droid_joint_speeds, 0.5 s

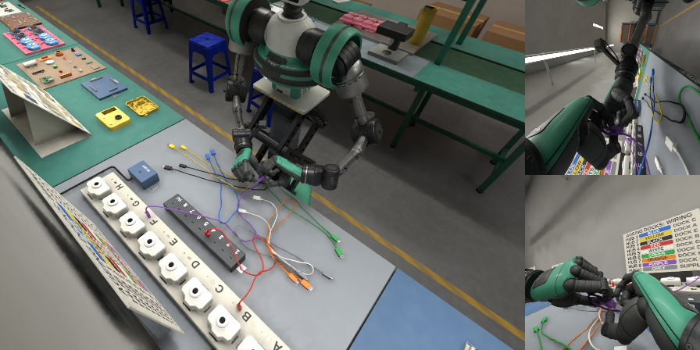R joints 16 1 -50 93 10 -10 46, 434 239 96, 16 89 -43, 84 11 54, 15, tips 17 26 106, 17 68 108, 6 43 74, -10 40 66, -22 39 60. L joints -13 31 19 112 113 -65 -119, 431 238 111, 74 -44 -52, 14 84 -52, 0, tips 17 -34 107, 19 -54 109, 6 -45 63, -10 -43 56, -22 -42 51. Torso joints 275. Base. Camera 895 618 796, -52 -42 -74, -67 74 6

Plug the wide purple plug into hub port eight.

[0.02, 0.26, 0.01, 0.20, 0.13, -0.02, 0.05, 0.84, 0.000, 0.000, 0.000, 0.000, 0.000, 0.000, 0.000, 0.000, 0.000, 0.000, 0.000, 0.000, 0.000, 0.000, 0.000, 0.00, 0.00, 0.00, 0.00, 0.00, 0.00, 0.00, 1.00, 0.000, 0.000, 0.000, 0.000, 0.000, 0.000, 0.000, 0.000, 0.000, 0.000, 0.000, 0.000, 0.000, 0.000, 0.000, 0.000, 0.000, 0.000, 0.000]
